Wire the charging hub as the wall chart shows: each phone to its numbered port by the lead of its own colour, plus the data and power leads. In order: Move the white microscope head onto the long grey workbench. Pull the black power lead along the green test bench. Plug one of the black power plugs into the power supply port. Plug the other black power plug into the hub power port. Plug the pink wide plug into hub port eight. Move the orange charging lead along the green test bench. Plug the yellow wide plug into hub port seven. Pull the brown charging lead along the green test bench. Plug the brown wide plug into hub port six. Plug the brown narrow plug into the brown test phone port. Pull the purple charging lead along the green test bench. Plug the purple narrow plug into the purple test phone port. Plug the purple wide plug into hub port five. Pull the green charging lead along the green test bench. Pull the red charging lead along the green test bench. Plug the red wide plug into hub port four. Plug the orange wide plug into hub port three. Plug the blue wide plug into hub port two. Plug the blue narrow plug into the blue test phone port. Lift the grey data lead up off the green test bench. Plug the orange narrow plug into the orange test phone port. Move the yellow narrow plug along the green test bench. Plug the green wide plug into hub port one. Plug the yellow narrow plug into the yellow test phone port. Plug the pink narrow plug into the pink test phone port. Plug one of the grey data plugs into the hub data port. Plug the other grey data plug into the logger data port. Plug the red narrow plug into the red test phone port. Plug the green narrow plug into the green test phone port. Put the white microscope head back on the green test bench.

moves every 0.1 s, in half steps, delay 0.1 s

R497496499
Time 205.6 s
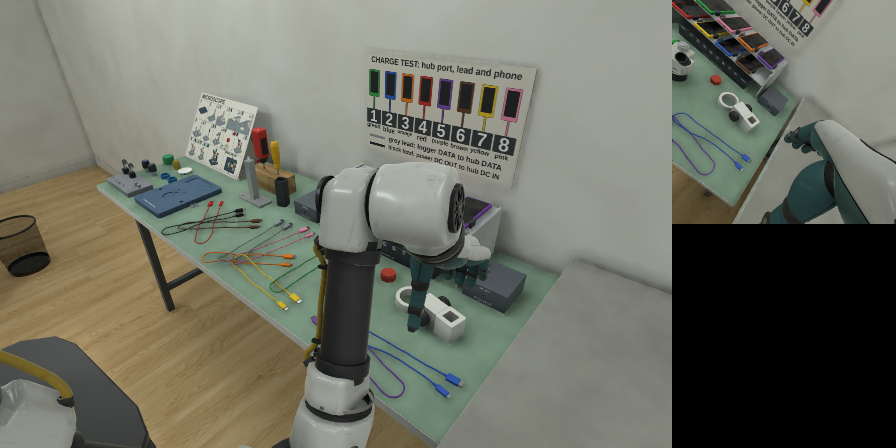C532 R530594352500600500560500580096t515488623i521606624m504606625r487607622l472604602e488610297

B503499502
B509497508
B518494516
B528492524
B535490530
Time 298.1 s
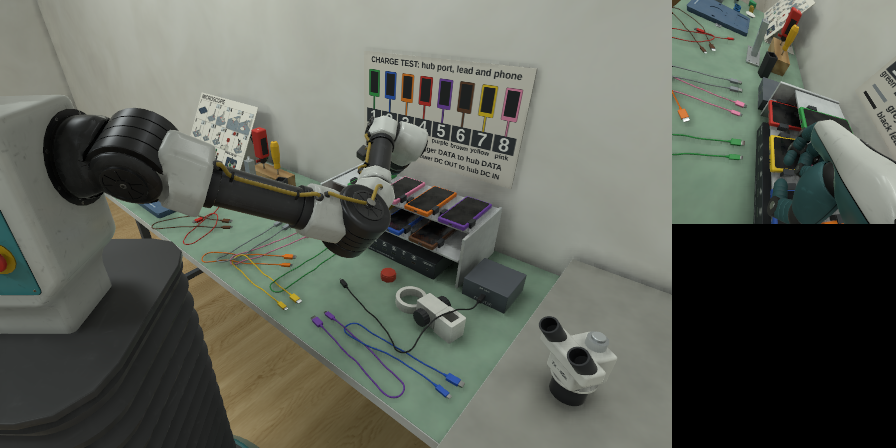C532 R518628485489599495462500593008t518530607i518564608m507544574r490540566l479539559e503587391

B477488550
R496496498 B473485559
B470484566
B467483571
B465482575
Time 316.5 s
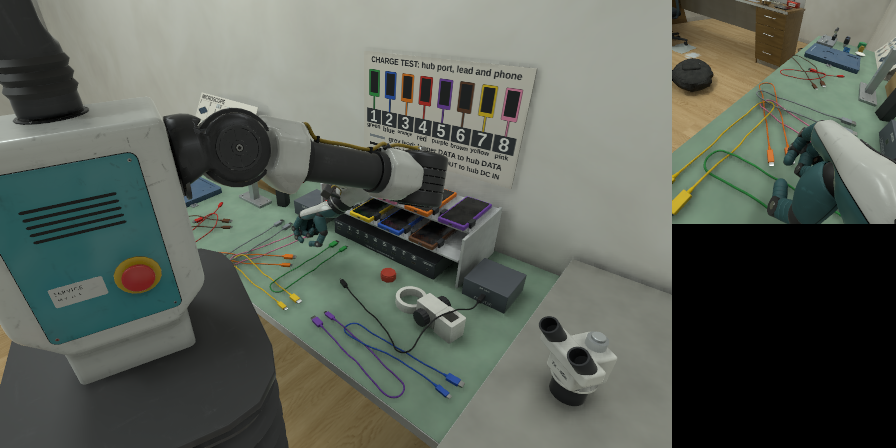C532 R475655472477590463415500553008t518530607i518564608m507544574r490540566l479539559e531578411

R554504452500428500500
R553510450500428500500
R549514448499428498500
R548520446499428498500
R542524451499434498500
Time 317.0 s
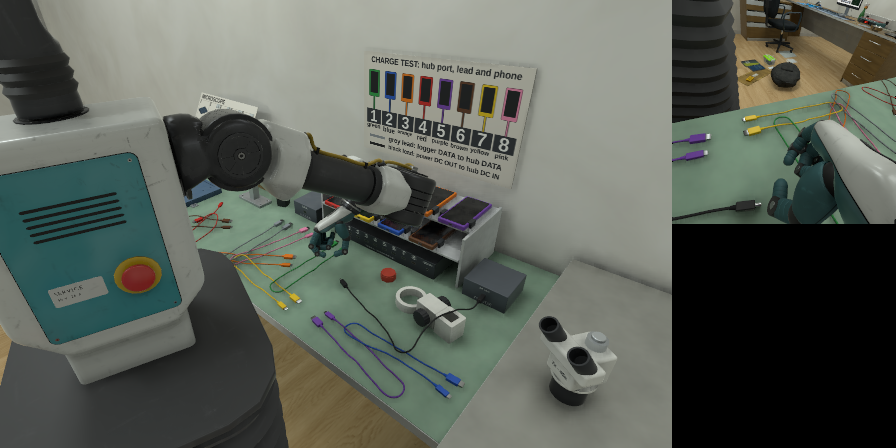C532 R491658459503590457400500491008t518530607i518564608m507544574r490540566l479539559e526588412

R531530460499448498500
R519528471499464498500
R509516484499482498500
R501502494
hold
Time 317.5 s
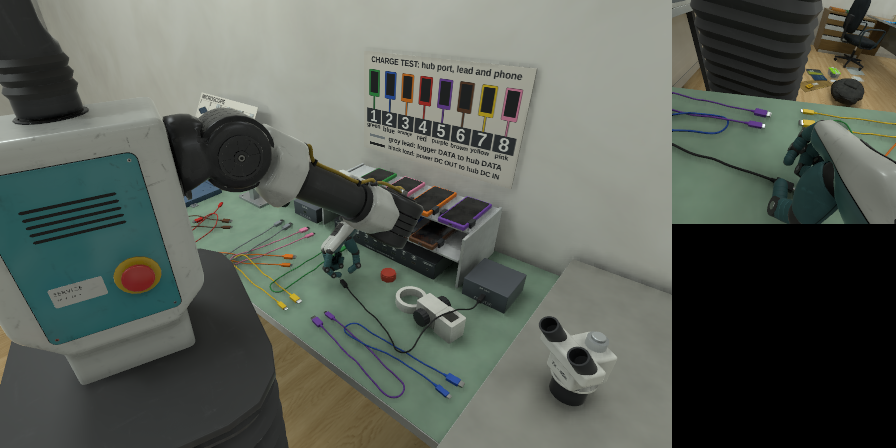C532 R499665451520590461412500453008t518530607i518564608m507544574r490540566l479539559e520597410

hold
R490480507497514499500
R479464516497532499500
R464458529496550498500
R445464537494562499500
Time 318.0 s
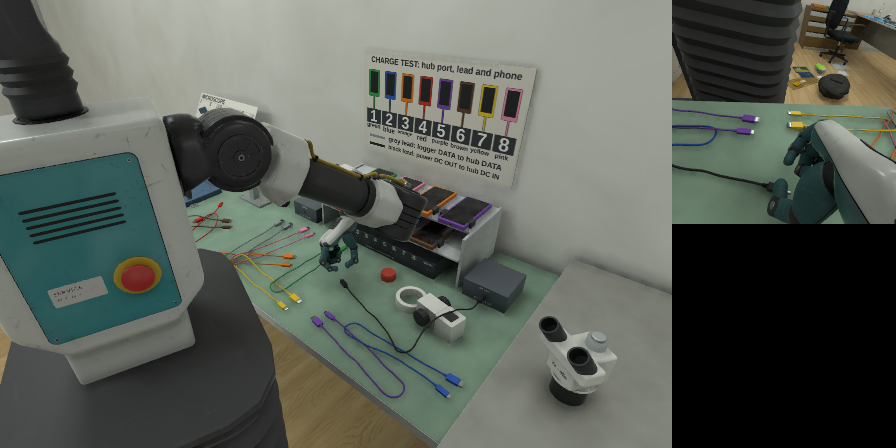C532 R496660453515589457406500467008t518530607i518564608m507544574r490540566l479539559e523594411

R423470544494566499500
R407476545496568501500
R402484544500568500500
R406490539503568501500
R420496532504570499500
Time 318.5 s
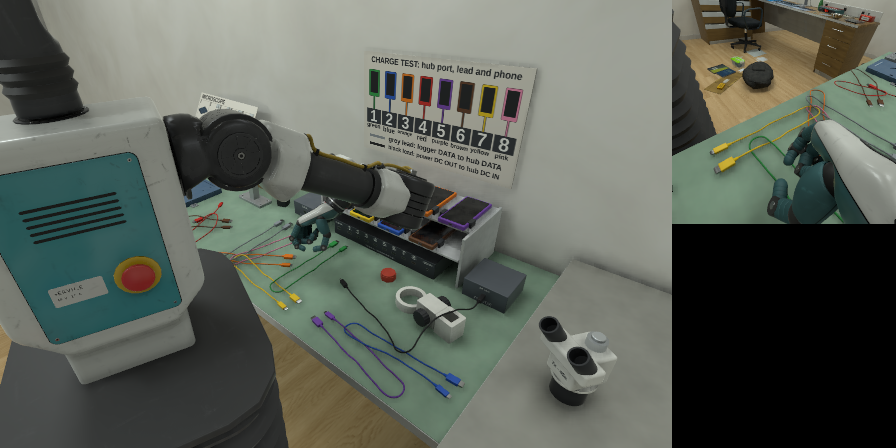C532 R474654465488588453404501527008t518530607i518564608m507544574r490540566l479539559e526588412

R439498524506570498500
R463498513508562497500
R480500506507554496500
R487500502507548496500
R492498498505540497500
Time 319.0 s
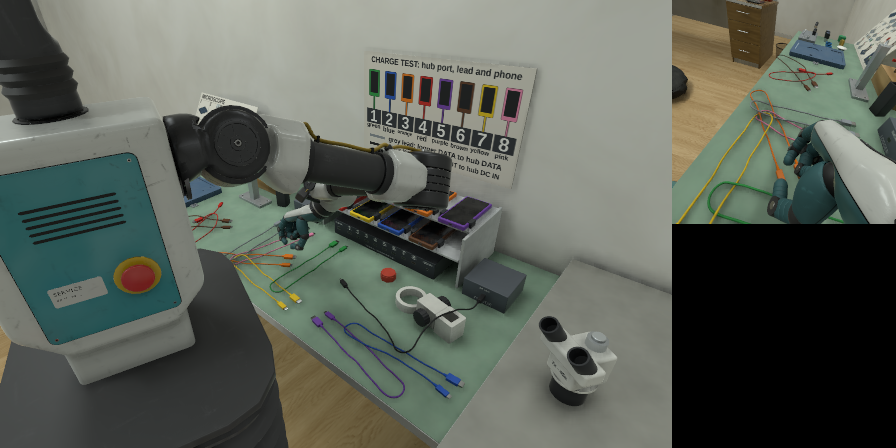C532 R462655470468590470434501575008t518530607i518564608m507544574r490540566l479539559e533577407

R497498495503534498500
R499498496503532498500
R501498494502532496500
R504498492502534496500
R509500492502536496500
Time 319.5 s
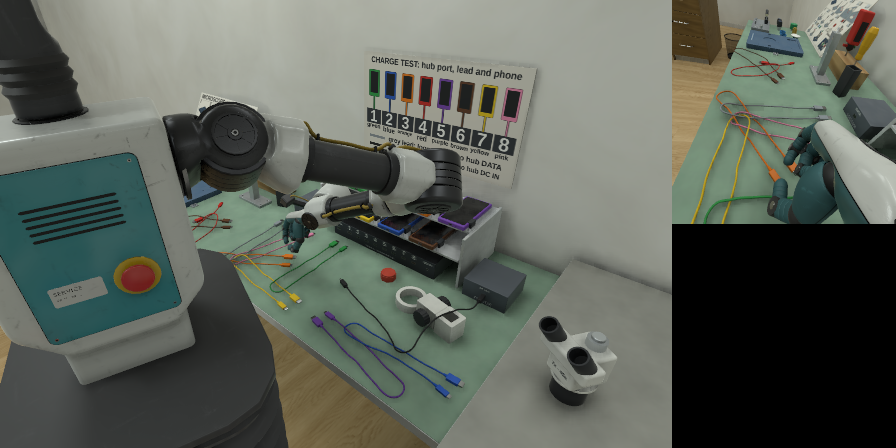C532 R462655470464592484460501592008t518530607i518564608m507544574r490540566l479539559e536575402

R509500492502536496500
R513500491501542494500
R522500486500554493500
R531500482502564492500
R538500477500566493500
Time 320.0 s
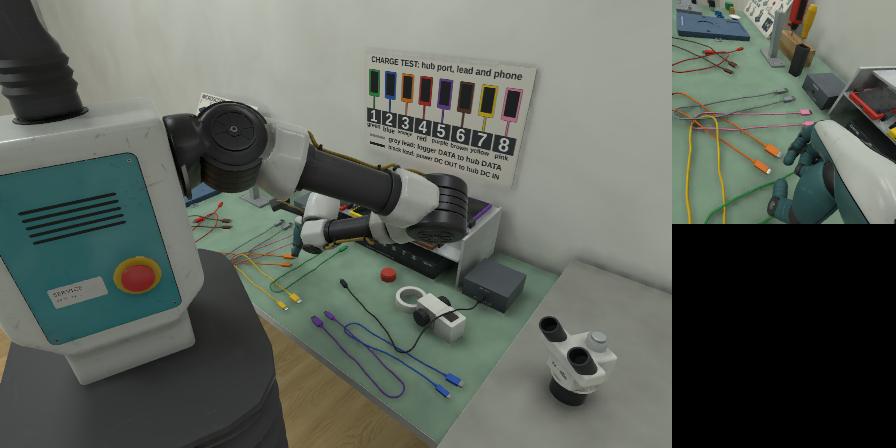C532 R467655468465594500502501600008t518530607i518564608m507544574r490540566l479539559e536582390

R544500473498568494500
R553502467499568496500
R560506460501568497500
R572508450500568500500
R580512440502566503500
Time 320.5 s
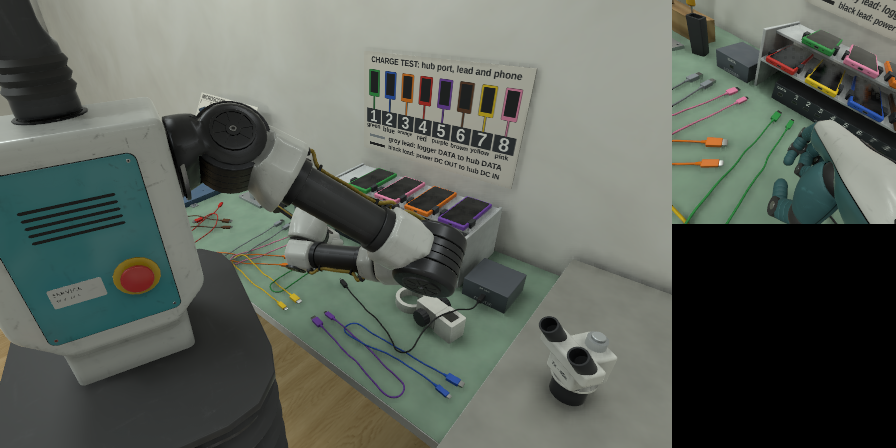C532 R482656459475595520561500579008t518530607i518564608m507544574r490540566l479539559e531593373

R587518432506558506500
R582526436509548506500
R559534451509532506500
R535534470505518504500
R513520487503508501500
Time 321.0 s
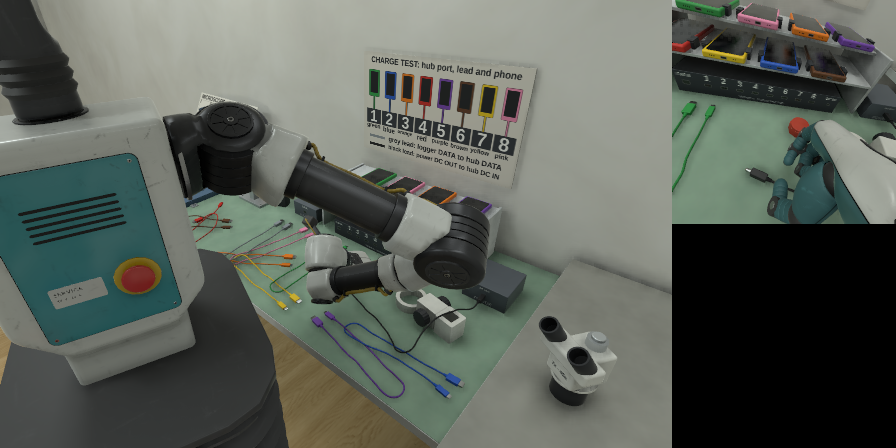C532 R502663445481592535588500547008t518530607i518564608m507544574r490540566l479539559e536582365

hold
hold
hold
hold
hold
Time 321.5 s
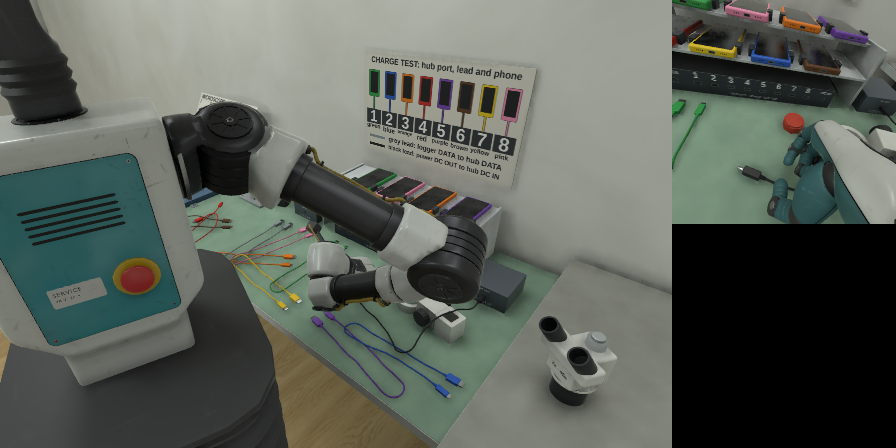C532 R503665444482591536589500545008t518530607i518564608m507544574r490540566l479539559e534585361

hold
R497498502
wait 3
R487508521
R476522540
R478534539
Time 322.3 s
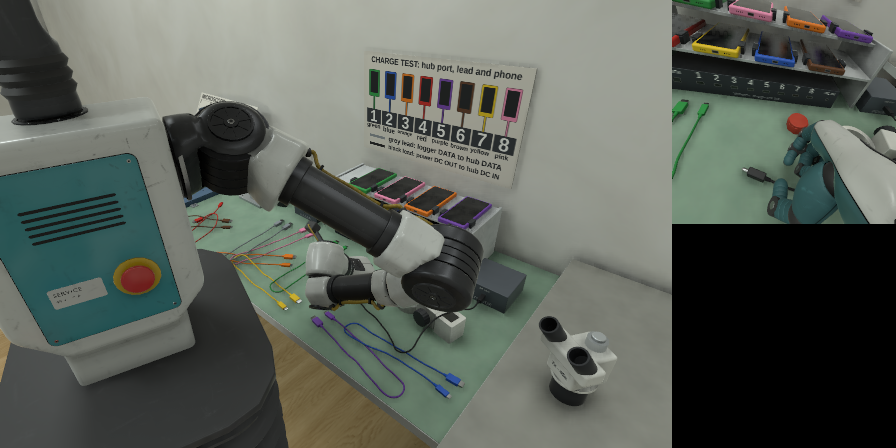C532 R502667447482591537589500545008t518530607i518564608m507544574r490540566l479539559e533588360

R485536524
R492530510
R494522502
R497510499
Rt499499500
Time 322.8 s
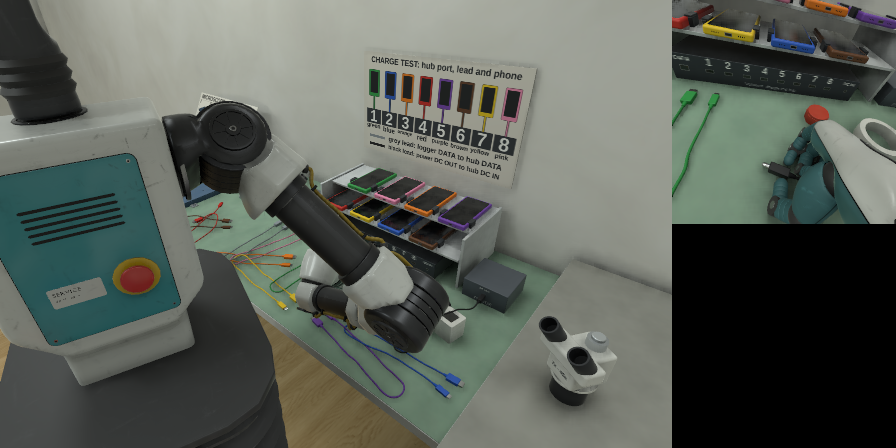C532 R499674451482591537589500545008t518531606i518564608m507544574r490540566l479539559e521603356

Rt499504500i500495500
R500502500498500501500
Ri500495500
Ri501495500
Rt500502500
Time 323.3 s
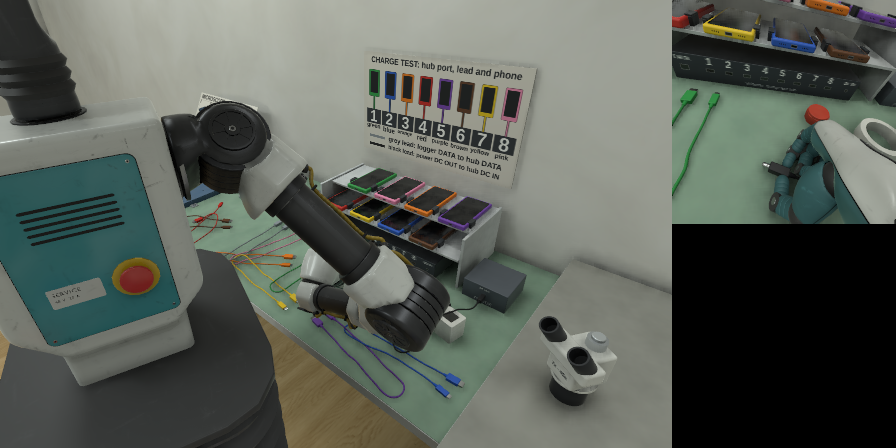C532 R499674451481591536589500546002t518534606i518559608m507544574r490540566l479539559e521603357

Rt500501499i501498499
Rt500508495i501492495m500500498r500500498l500501498
Rt501514491i502487491m500500497r500500497l501500497
R497496499t502516491i503485491m500500497l501501497
R497488499t502517491i503484491m500500497r500500497l501501498
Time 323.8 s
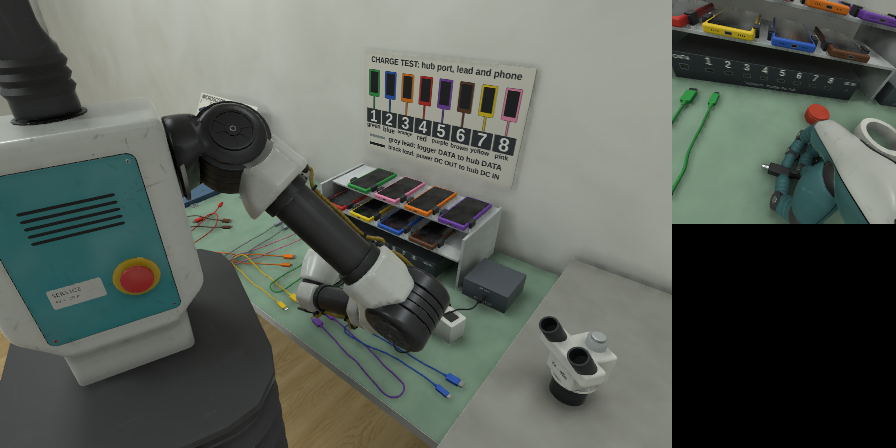C532 R499675451481591536589500546000t518535605i520557607m507544571r490540563l479539557e521603357

R500472500t501515492i502485491m500500497r500500497l500500498
R501454497t501511495i502489494m500500497l500500498
R501448497t501508497i502492496m500500497r500500497l500500498
R499452498m500500497l500501498
R497464499m500500497r500501497l500501498
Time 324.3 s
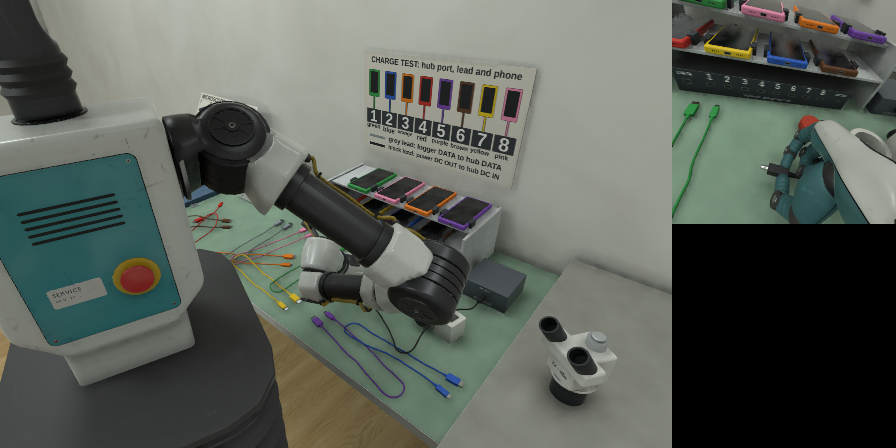C532 R500665451481591536589500545000t518535606i520557608m507544567r491540559l479540554e529594361

R497482499i500492495m500500497l500501498
Rm500501498r499501498
Rr499501499l500501499
hold
R498488508
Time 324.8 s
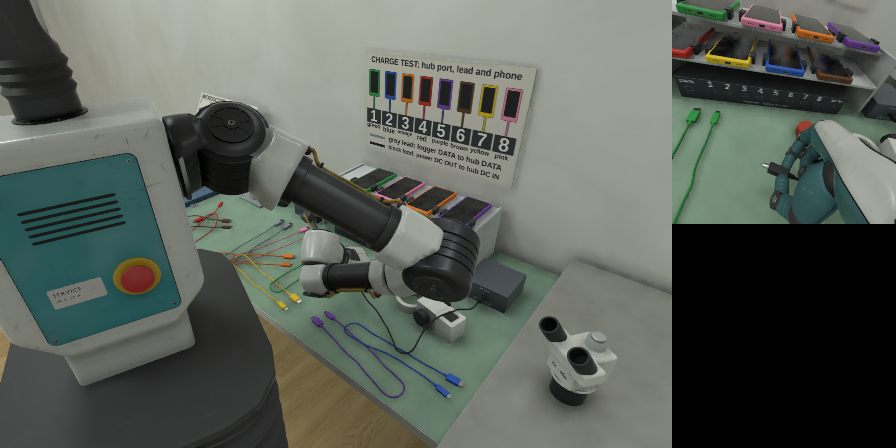C532 R500662450481591536589501545001t518535606i518557608m507545563r490542556l478542551e533588365

R501470523502506499500r500502499
R507460546501512497500
R513460570499518498500
R517464587501522497500t501509495i502491495
R519472590499524496500
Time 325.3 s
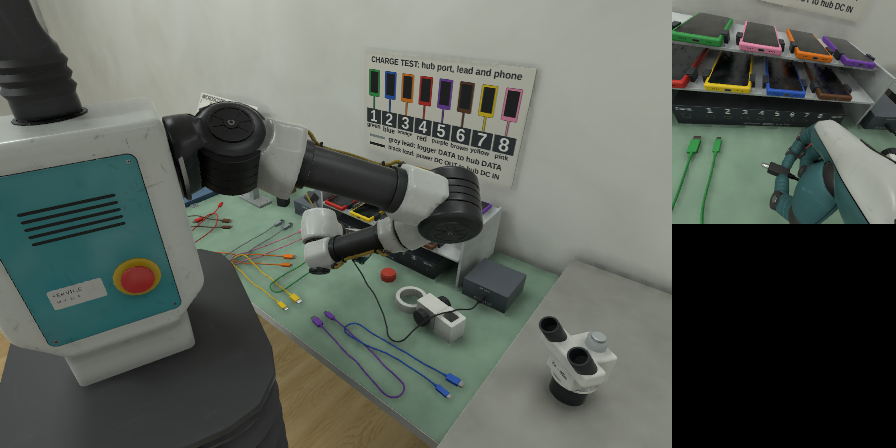C532 R502654462486591538593499537001t518535606i518557608m507545563r490543556l478542551e539577385

R520480580498524497500
R517488565498518497500t501510494i502489493
R511496545499512498500t501512493i502488492
R503500519499506498500t501514492i502486491
Rm500500499
